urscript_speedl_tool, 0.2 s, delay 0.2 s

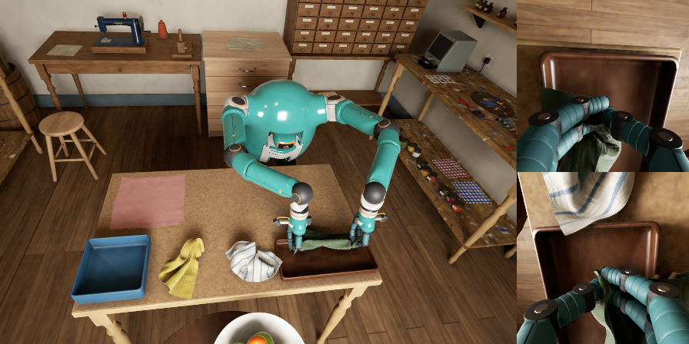R 194 932 603, 3 98 -19, -13 19 97, 0, tips 0 -4 143, 12 6 145, -12 7 146. L 434 943 634, 1 98 -18, 13 -18 -97, 0, tips 0 4 142, 12 -2 144, -12 -9 146. Base. Camera 1000, 5 69 72, 100 -7 0

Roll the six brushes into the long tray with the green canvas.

speedl(in_tool([0.000, -0.001, 0.002, 0.02, 0.00, 0.00]), a=5) # right
rq_move(255) # right
set_thumb([0.000, 0.000, 0.000]) # right
set_index([0.000, 0.000, 0.000]) # right
set_middle([0.000, 0.000, 0.000]) # right
speedl(in_tool([0.003, 0.001, 0.003, -0.03, 0.00, 0.00]), a=5) # left
rq_move(255) # left
set_thumb([0.000, 0.000, 0.000]) # left
set_index([0.000, 0.000, 0.000]) # left
set_middle([0.000, 0.000, 0.000]) # left
set_base([0.000, 0.000, 0.00])
